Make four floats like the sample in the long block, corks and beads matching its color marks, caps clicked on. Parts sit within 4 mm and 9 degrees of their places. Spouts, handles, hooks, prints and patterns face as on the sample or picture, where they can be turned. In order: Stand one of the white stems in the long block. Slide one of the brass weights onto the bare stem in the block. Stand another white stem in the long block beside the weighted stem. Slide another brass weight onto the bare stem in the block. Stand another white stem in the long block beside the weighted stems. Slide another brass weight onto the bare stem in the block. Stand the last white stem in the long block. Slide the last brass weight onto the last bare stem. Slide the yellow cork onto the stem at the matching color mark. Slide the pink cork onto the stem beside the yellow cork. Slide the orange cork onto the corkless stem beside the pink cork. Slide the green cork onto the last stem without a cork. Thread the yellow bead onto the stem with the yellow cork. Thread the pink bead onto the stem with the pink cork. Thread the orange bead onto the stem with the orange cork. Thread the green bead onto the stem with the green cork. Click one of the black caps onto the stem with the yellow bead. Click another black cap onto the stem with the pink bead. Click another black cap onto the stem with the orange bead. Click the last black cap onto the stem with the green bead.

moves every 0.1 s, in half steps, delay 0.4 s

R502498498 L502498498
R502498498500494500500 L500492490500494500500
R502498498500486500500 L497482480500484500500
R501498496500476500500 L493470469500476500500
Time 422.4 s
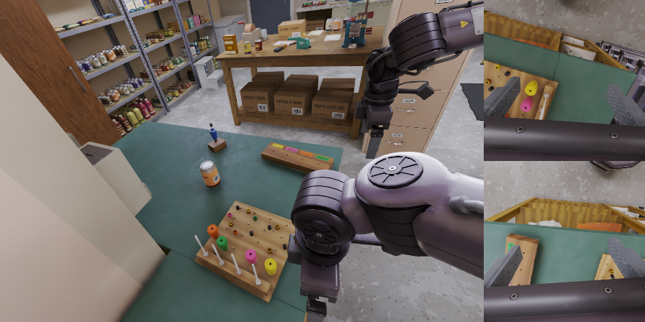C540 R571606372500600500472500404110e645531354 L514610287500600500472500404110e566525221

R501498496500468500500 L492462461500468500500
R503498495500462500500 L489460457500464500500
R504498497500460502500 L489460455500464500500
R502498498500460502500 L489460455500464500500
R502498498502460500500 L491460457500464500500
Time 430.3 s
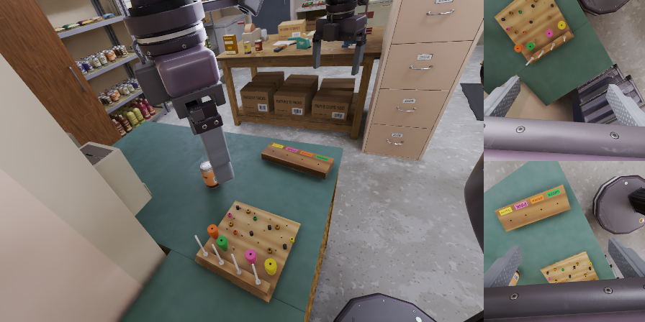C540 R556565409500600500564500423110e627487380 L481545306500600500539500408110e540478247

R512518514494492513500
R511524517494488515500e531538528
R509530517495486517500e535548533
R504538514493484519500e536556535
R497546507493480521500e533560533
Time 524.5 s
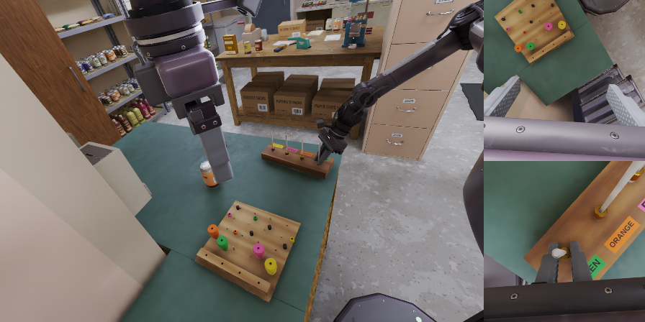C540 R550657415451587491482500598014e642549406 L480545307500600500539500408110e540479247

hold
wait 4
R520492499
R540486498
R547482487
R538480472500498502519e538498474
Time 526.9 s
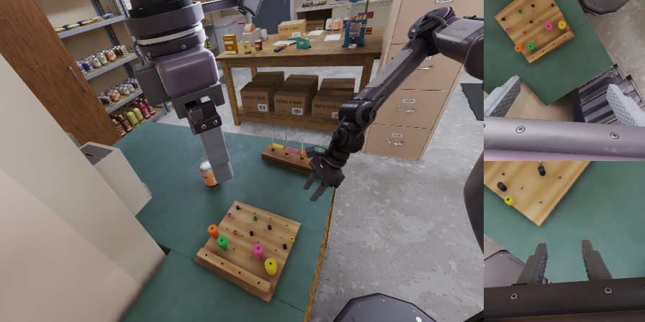C540 R529649366451587489479500598043e617551413 L480545307500600500539500408110e540478247

R440492410500498500500e384506455
R438490411
R438492412500498502500
R445502417
R452508426500498500500
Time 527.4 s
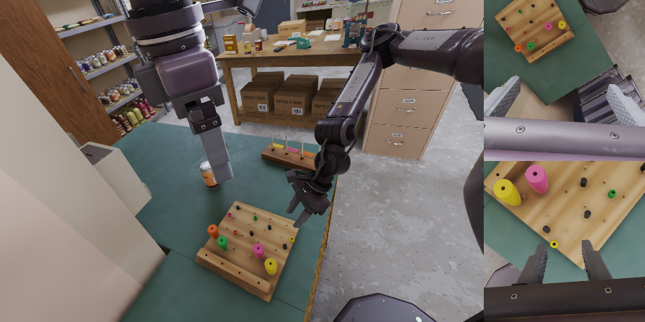C540 R511647342452587488477500597043e584554408 L480545307500600500539500408110e540478247

R468514450500498500500
R482518472
R494514489
R502510498
R502504500
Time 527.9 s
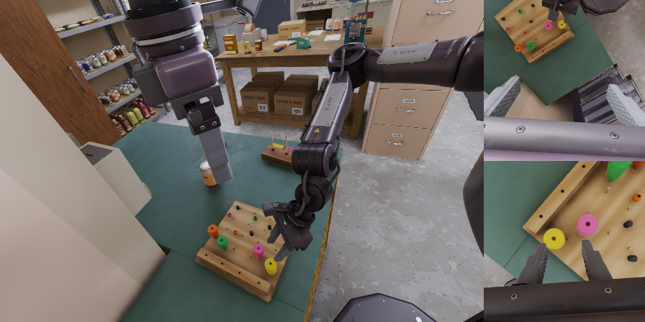C540 R495647319452587487475500597043e559558392 L480545306500600500539500408110e540478247

hold
hold
R500512500
R500526500
R502530500
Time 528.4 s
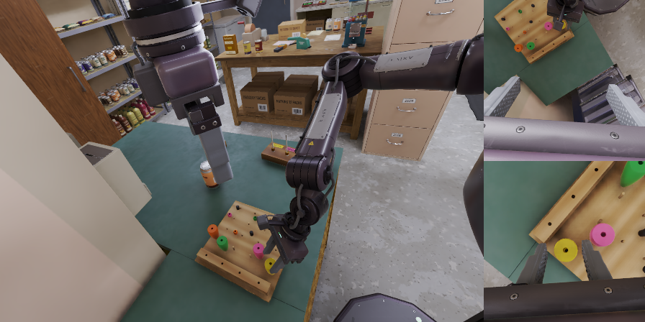C540 R492650315452587487474500597043e556560388 L480545307500600500539500408110e540478247

R504528499500498500500
R502520500
R502510500
R502504498
hold
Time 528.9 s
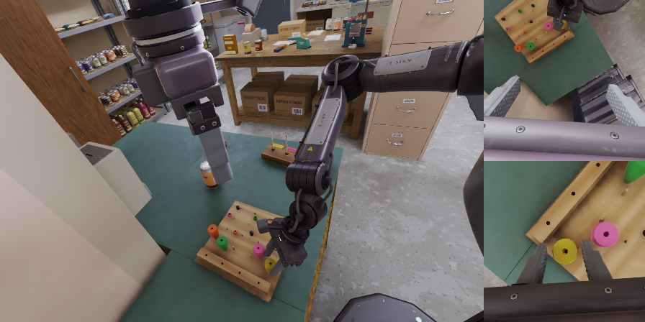C540 R492655315452587487474500597043e556563387 L480545306500600500539500408110e540478247

hold
R502498500500500500485
hold
hold
hold
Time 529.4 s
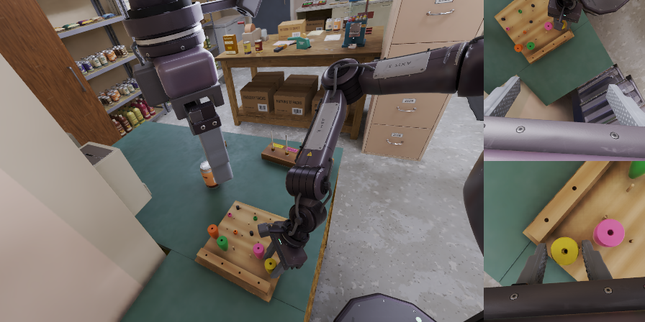C540 R492658316452587487474500596043e556564387 L480545306500600500539500408110e540478247

hold
R502500500
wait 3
R502484500e496486503
R503466506
R506454527
R512454553
